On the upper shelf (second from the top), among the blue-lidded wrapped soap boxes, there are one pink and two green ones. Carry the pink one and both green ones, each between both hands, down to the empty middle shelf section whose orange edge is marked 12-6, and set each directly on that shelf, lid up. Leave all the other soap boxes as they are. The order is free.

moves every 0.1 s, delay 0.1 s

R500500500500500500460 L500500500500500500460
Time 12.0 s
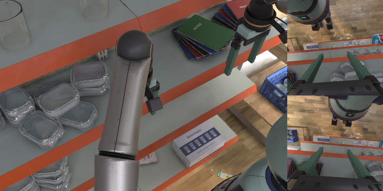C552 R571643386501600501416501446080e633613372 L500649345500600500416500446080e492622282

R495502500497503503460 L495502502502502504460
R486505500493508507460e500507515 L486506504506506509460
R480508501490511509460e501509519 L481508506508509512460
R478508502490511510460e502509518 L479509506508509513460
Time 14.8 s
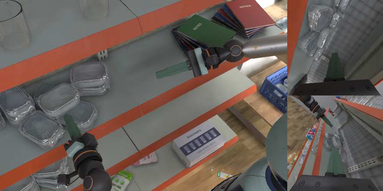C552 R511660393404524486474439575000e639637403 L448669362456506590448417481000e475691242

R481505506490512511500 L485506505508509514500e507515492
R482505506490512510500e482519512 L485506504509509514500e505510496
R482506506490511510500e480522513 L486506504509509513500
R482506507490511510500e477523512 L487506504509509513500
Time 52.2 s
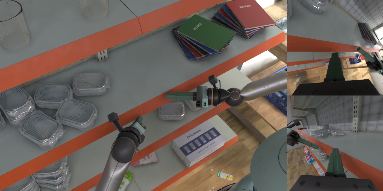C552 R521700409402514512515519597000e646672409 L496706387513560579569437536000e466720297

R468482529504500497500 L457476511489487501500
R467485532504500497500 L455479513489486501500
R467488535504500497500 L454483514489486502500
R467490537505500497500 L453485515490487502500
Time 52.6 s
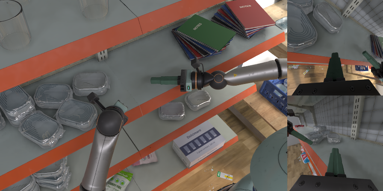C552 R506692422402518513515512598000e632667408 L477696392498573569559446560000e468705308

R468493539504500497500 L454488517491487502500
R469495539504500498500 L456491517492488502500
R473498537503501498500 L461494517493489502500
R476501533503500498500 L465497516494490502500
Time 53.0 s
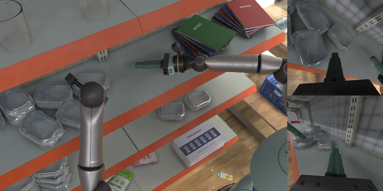C552 R492689438403521514515505599000e615672407 L458691399485582556548456576000e473692317

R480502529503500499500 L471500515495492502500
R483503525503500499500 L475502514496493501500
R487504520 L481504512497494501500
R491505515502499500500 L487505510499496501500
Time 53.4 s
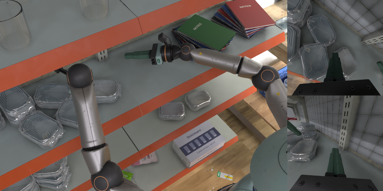C552 R483690449404523513514501599000e602680406 L446691405479586547538463585000e482682325

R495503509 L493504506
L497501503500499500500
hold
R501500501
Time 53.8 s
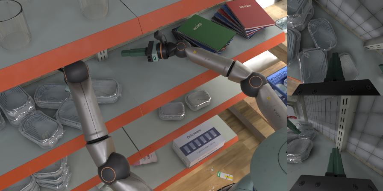C552 R481691452403523513513500599000e598683405 L444692407477586546536464586000e484680327

L500501500500501501500
R501500498 L498501501502505502500
R503500495501499499500 L497501503504509503500
R504500494503498498500 L496500504505511503500
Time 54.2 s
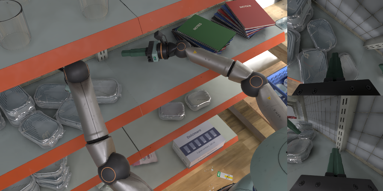C552 R482691452403523513513500599000e600682405 L443692408478585548541463583000e481683325

R504500495503497498500 L497500505505512504500
R504500494503497498500 L498501504505514505500
R505500492504497498500 L498501504506514505500
R506500491504496498500 L498500504506514504500
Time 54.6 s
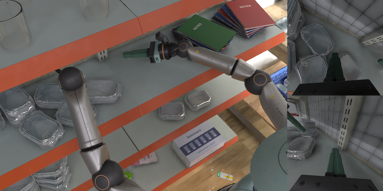C552 R484692449404525510509494599000e603680406 L442692409483579559558460571000e477688322

R506500491504496497500 L499500503506514504500
R506500491504496497500 L500501503506514504500
R507500489505496497500 L500501502506514505500
R507501489505496497500 L501501503506514505500
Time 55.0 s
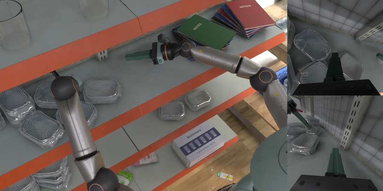C552 R486692445404528506503488599000e607678407 L442692411491572568574459553000e474692319

R508500490505496497500 L501501502506514505500
R507501489505495497500 L501501502506514504500
R508501489505495497500 L501501501505514504500
R508500488505495496500 L502501501505514505500
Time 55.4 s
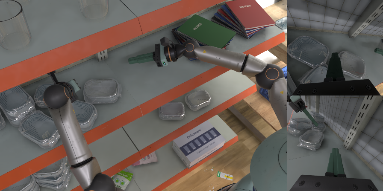C552 R490692441405532503496480598000e611675408 L442693411501566575586461533000e473695317

R508500488505495496500 L503501501506514505500
R508500488505495497500 L502502501506514504500
R508502488505495496500 L502503501506514504500
R508501489505495496500 L503503501506514505500
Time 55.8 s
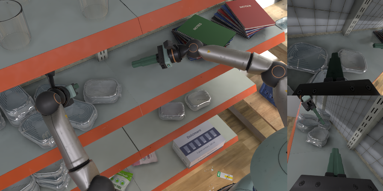C552 R493692435407537498488473595000e615672407 L443693412513559579593466511000e472696317

R508500489505495497500 L503504500505512504500
R508501488505495497500 L503510500503507502500
R508501488506495497500 L503516500
R507500489505496496500 L501516500
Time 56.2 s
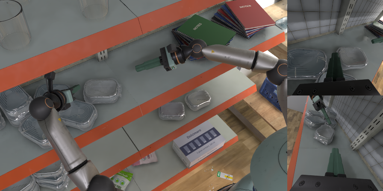C552 R497693430409542495479466592000e618669407 L444696412521555581595470495000e472700316

R507501490505496496500 L503512501500501500500
R507500490505495497500 L508507501499503501500
R507501490504495497500e505492496 L513503502498505501500
R507500490504496497500e505491495 L518500503498506501500
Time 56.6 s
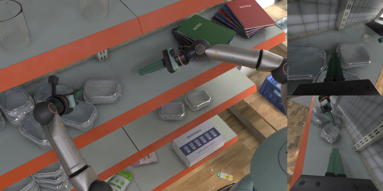C552 R500693426412547492471460587000e620666406 L447701412523556579595471493000e472702316

R506500491504497497500 L519500503499506501500
R506500492504497498500 L520501503499507502500
R506501493504497498500 L520501503498507502500
R505500493503497498500 L520501503498507501500
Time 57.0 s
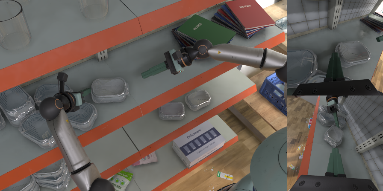C552 R503693422414550491466456583000e622664404 L455701414529558576595473484000e473702318

R504500494503497498500 L519500503499507501500
R504500495503497498500 L517500503499506501500
R504501495 L515500502499505501500
R502500497501499499500 L508501501
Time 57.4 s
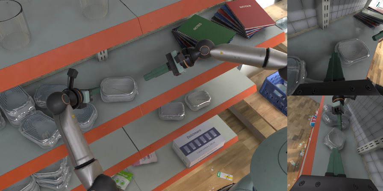C552 R505693420416553490461454580000e623662404 L463701415535560571594474476000e474702320

R500500499 L502501500
R499500500500500500500
hold
R500501499
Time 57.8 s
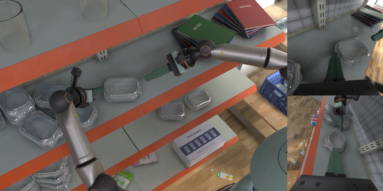C552 R505693419416554490461453579000e623662404 L464701415536561571593474475000e474702320

R499504495499498499500 L497501499500502504500
R498508491498496498500 L495503498500504507500
R497513492498495498500 L496504499501504508500
R498517496 L497503499501504506500
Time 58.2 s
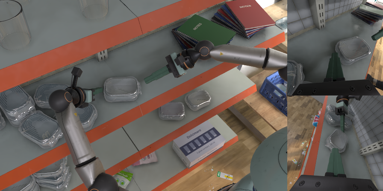C552 R505696417418555486457455578000e622664405 L463702415534563570594481471000e474701320

R499516499499498499500 L498502499500502503500
R499515500 L499501499
R499512500500500500500 L499501499
R498510500 L500501499
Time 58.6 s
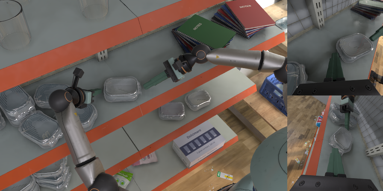C552 R504703416419556483454457578000e621667406 L462703414533564569594485469000e474701320

R495505500 L504500500
R492502499 L508500501
R491500499 L509500501
R492500499 L508500501
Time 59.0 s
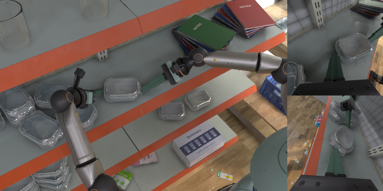C552 R502704416419556483454457578000e619668406 L464703414533564569594485469000e473703319

R493500499 L509499501
R493499498 L510498502
R493496498 L511495503
R493491497 L511491503
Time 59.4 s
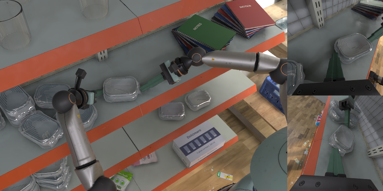C552 R501704416419556483454457578000e618668406 L463703414531565570595485471000e473703319

R493486497 L511487503
R493485497 L511486503
R494490497 L512490503
hold
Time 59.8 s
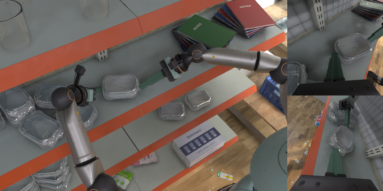C552 R501700416419556483454457578000e618666405 L463698414531565570595486472000e474699320

hold
hold
R498496490e501493496 L516495496e499508499
R504492482500499501500 L522492488501503499500
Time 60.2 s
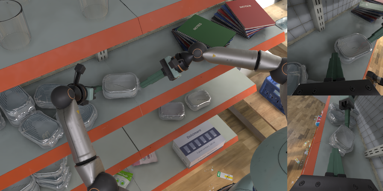C552 R502699415419557483454457578000e619665405 L464698413530565570595486472000e474700320

R510489476 L529490480
R515489472500498502500 L533490475500502499500
R520489467500497502500 L538489471500502498500
R523490463500497501500 L542490466501502498500
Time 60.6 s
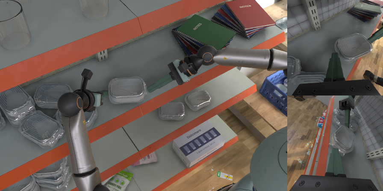C552 R511695405419556481452457577000e629659402 L473694402528564571596486474000e469706311

R526494462500497501500e528486489 L545495463500501498500
R528500462500497501500 L547501463500501498500
R527510466500496501500 L546511467500501498500
R525520471500496501500 L544522470500501498500
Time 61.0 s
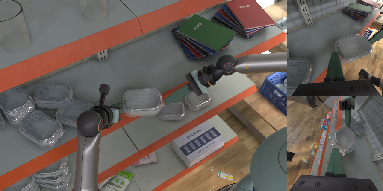C552 R526696390420556478449457575000e644655398 L488694386525564573597487479000e465712299

R521533479500496501500 L540535478500501498500e499525477
R516542487500496501500 L536544487500501498500
R510549496500497501500 L529550496500502498500
R505550503500497502500 L524553501499502498500
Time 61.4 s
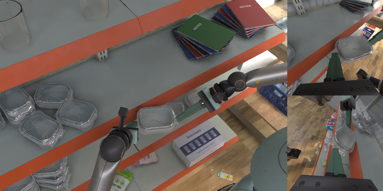C552 R536713385422557474445457572000e651662402 L498711379521564574598487483000e465722287

R502551507 L521554505
R500551510500498501500 L519554509500502499500
R497550511e490531518 L516553511
R495550514e490534517 L514553513500503498500
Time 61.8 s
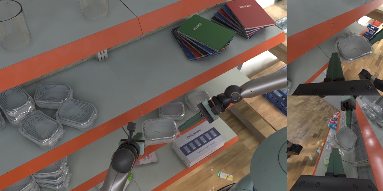C552 R538736389423556471443458570000e651676410 L501734382519565574598487486000e468732281

R494550516501500501500e490539516 L513552516
R494549517e491540513 L513552518
R493549519e491543511 L512551520
R492547521e491544508 L510549523
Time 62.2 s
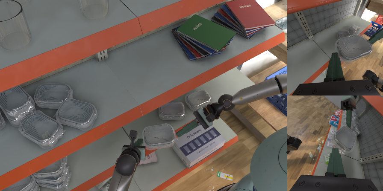C552 R538757397423557471442457570000e649693415 L501756390519565574598487486000e473741280

R491546523e490544506 L509548526
R490544524500501501500e490542502 L508547528501504499500
R489540526500502501500e489540500 L506543532501505499500
R489537528500503501500e485536499 L505539535500506498500
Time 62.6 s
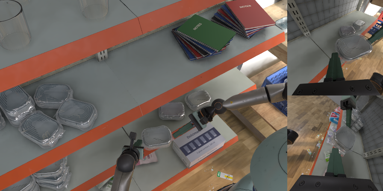C552 R536777408422556472443457571000e646711416 L499775401521565573598487484000e478749288

R487531529500504501500 L504533537500506498500
R486525529500504501500 L502527537501506499500
R485520528500504501500 L501522537501507499500
R485516527500504501500 L501517535501506499500
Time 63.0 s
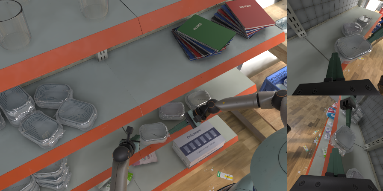C552 R533789421421556476448457574000e640722415 L496787417526565572597486478000e483751302

R485512525500504501500 L500514533500505499500
R484509523500503501500 L500512530500505499500
R484508520500502501500 L499511526
R485509516500502501500 L500510523501503499500
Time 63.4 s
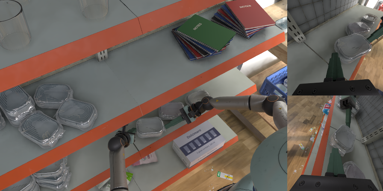C552 R529794432420557480451457576000e632728414 L492793429529564571595485474000e489748317

R487510512 L502511518500503500500
R489511507 L504513512500503500500
R490510503 L505512507
R492509500 L507511504
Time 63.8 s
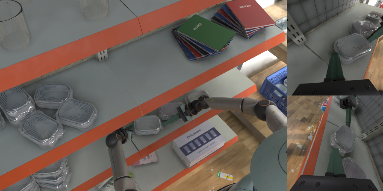C552 R526800437420557481452457576000e626733411 L489798434530564571595486473000e494745326

R493506498 L508508503
R494505497 L509505502
R495506497 L510503502
L510503502
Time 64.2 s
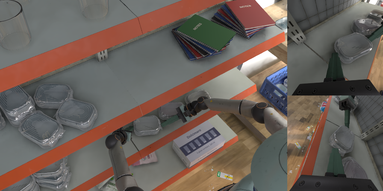C552 R526800437419555481453456577000e625734410 L489800434529564571595486473000e495745327

hold
hold
R498504498 L507501502
R502503498 L503500501
R506502499 L499499501
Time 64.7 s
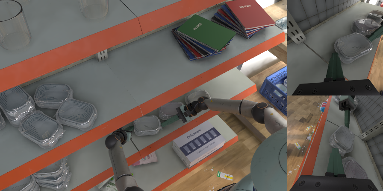C552 R526800437419555481453456577000e626734411 L489800434531564571595486472000e495745327

R509500499 L494497500
R508492501 L492492499
R506485502 L493486499
R503478501 L495479500
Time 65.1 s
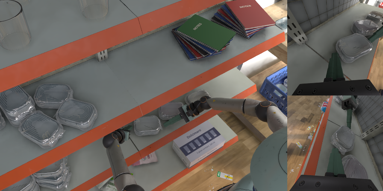C552 R530798437419556481452457576000e630732412 L487797434531564570595485471000e494743327

R503475499e512480508 L498475499
R506475493e517478507 L503475493
R509478486e522480505 L509479486
R512482480e524484503 L513483480
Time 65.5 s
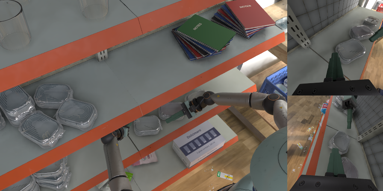C552 R532787434419556481452457577000e637723415 L488786431531564570595486471000e488743320

R514486478e525485501 L514487477500500499500
R514488477e523486500 L515489477
R514491477500500501540e521488499 L515491478500500499540
R513493478500500501540e519490498 L514493479500500500540
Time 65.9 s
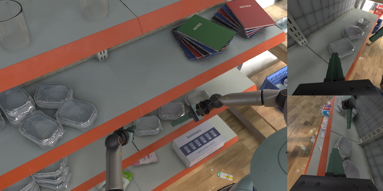C552 R539782424419556482453457577002e648717415 L494781421531564570595485472002e482746308

R512494480500499500540 L513495481500501500540
R510496484500499500540 L511496484500501499540
R509498486500500500540 L509497486500500500540
R507498488 L507498488500500500500e500504489
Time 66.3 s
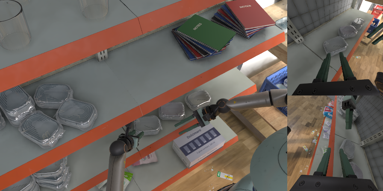C552 R543780417419555482453456576038e654714414 L499779414531564570595485471038e480747300

R506498490 L506498491
R503499495 L504499495
R501500498
hold
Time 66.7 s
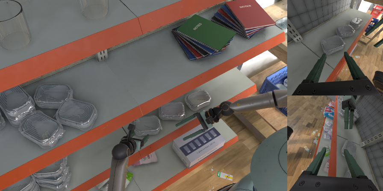C552 R545780414419555482453456577060e655712414 L501779411531564570595485471060e480748298

hold
L500500500
hold
hold
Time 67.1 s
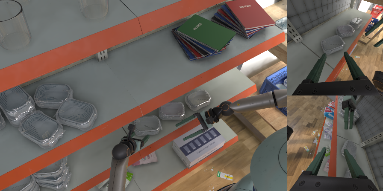C552 R545780414419555481453456576060e655712414 L501779411531564570595485471060e480748298

hold
hold
hold
hold
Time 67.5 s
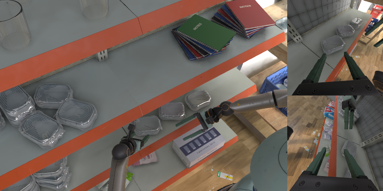C552 R545780414419555481453456576060e655712414 L501779411531564570595485471060e480748298

done
